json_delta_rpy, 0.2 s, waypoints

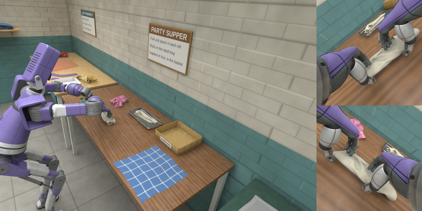R 563 -18 27, 0 9 -100, 99 12 1, 53, tips 15 13 124, 21 81 125, 4 81 125, -12 81 121. L 571 94 29, -1 -9 -100, -95 30 -2, 44, tips 15 -17 124, 21 -76 125, 4 -76 125, -12 -77 122. Base. Camera -12 -1414 937, 57 68 -46, 79 -61 7

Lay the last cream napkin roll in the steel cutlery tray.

{"right": {"position": {"x": 0.1, "y": 0.0, "z": -7.0}, "rotation": {"roll": 0.0, "pitch": -0.1, "yaw": 0.1}, "grip": 0.56, "thumb": {"thumb_x": 0.2, "thumb_y": -0.5, "thumb_z": 0.1}, "index": {"index_x": 0.0, "index_y": 0.2, "index_z": 0.0}, "middle": {"middle_x": 0.0, "middle_y": -0.6, "middle_z": -0.5}, "ring": {"ring_x": 0.0, "ring_y": -0.2, "ring_z": 0.0}}, "left": {"position": {"x": -0.1, "y": 0.0, "z": -8.1}, "grip": 0.47, "thumb": {"thumb_x": 0.1, "thumb_y": 0.4, "thumb_z": 0.0}, "index": {"index_x": 0.0, "index_y": -0.1, "index_z": 0.0}, "middle": {"middle_x": 0.0, "middle_y": 0.7, "middle_z": 0.0}, "ring": {"ring_x": 0.0, "ring_y": -0.2, "ring_z": 0.0}}, "base": {"forward": 0.0, "left": -0.1, "turn_left": 0.0}}
